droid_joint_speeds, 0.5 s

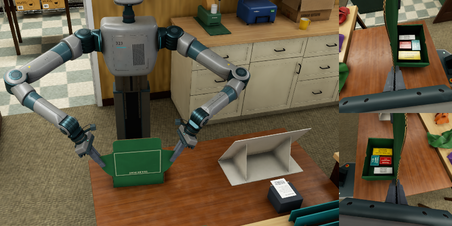R joints 80 48 -104 101 97 -44 -36, 608 -171 160, 9 50 -86, 99 -16 1, 2. L joints 68 49 -86 101 89 -54 -34, 608 168 159, 9 -49 -87, -99 -17 -1, 2. Torso joints 827. Base. Camera 1879 -45 1339, -81 12 -58, 14 99 2

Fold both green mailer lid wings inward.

[-0.52, 0.08, 0.49, 0.59, -1.50, -0.40, 1.98, 1.00, -0.25, 0.04, 0.08, 0.59, -1.28, -0.16, 1.88, 1.00, 0.000, 0.000, 0.000, 0.000]
